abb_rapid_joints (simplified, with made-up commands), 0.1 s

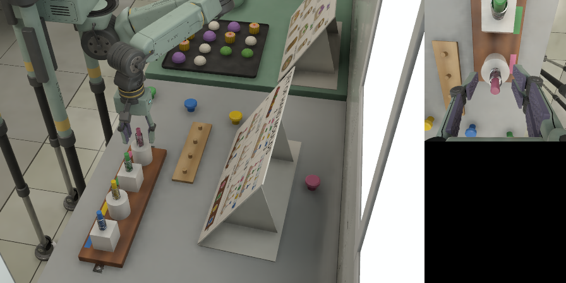R joints -14 109 75 130 66 89 -30, 420 -283 112, 0 0 -100, -100 -4 0, 56. Torso joints 605. Base. Camera 857 -1255 1081, -17 70 -69, 98 21 -2
MoveAbsJ [-14.3,109.4,74.9,129.9,65.7,88.7,-30.3], v10, fine, tool0;
g_MoveTo 56.2;
Set_torso [605.4];
Set_base [0.0,0.0,0.0];

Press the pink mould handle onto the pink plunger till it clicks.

MoveAbsJ [-14.5,110.3,73.0,129.0,63.8,89.8,-29.8], v80, fine, tool0;
Set_base [-0.1,0.0,0.0];
